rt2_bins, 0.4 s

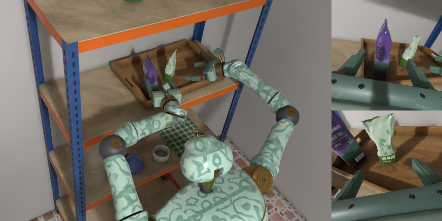R 679 -363 101, 75 50 -43, 55 -83 -1, 104. L 636 -150 136, 96 -27 -11, -27 -96 2, 88. Camera -323 598 1157, 55 -46 -69, -55 -83 12

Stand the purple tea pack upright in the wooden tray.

0 128 128 128 128 128 128 14 106 134 134 128 128 128 52
